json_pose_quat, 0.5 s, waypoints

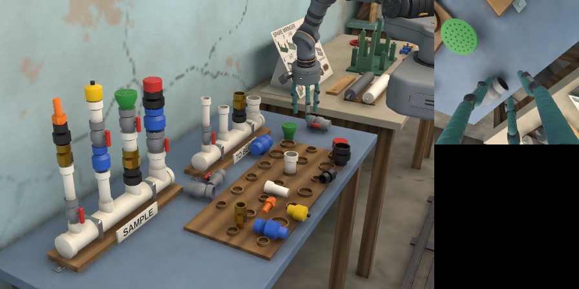R 537 -391 824, 0 -20 -98, 100 -1 0, 68. Base. Camera -55 1245 1504, 46 -78 -43, -86 -51 0
{"arm": {"position": [0.537, -0.391, 0.824], "rotation": [0.072, 0.708, 0.699, -0.072], "gripper": 0.068}, "base": [0.000, 0.000, 0.000]}

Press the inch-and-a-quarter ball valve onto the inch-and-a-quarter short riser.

{"arm": {"position": [0.537, -0.398, 0.791], "rotation": [0.074, 0.708, 0.699, -0.072]}}
